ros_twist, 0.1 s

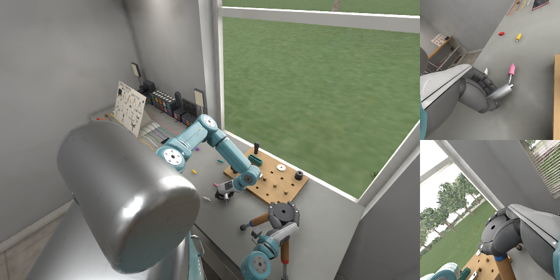R 421 228 233, 8 99 -9, 100 -9 -2, 35, tips 16 21 123, 24 75 124, 6 68 124. L 236 415 21, -1 14 -99, 100 9 0, 21, tips 16 -27 124, 24 -63 125, 7 -64 125. Base. Camera 215 -142 863, -4 76 -65, 100 0 -6

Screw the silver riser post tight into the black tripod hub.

right_twist: {linear: {x: 0.000, y: 0.000, z: 0.000}, angular: {x: 0.00, y: 0.00, z: 0.00}}
right_gripper: {position: 0.020}
right_thumb: {thumb_x: 0.000, thumb_y: 0.000, thumb_z: 0.000}
right_index: {index_x: 0.000, index_y: 0.000, index_z: 0.000}
right_middle: {middle_x: 0.000, middle_y: 0.000, middle_z: 0.000}
left_twist: {linear: {x: 0.000, y: 0.000, z: 0.011}, angular: {x: 0.00, y: 0.00, z: 0.00}}
left_gripper: {position: 0.007}
left_thumb: {thumb_x: 0.000, thumb_y: -0.052, thumb_z: -0.008}
left_index: {index_x: 0.001, index_y: 0.036, index_z: -0.008}
left_middle: {middle_x: 0.000, middle_y: -0.022, middle_z: -0.008}
cmd_vel: {linear: {x: 0.000, y: 0.000}, angular: {z: 0.00}}
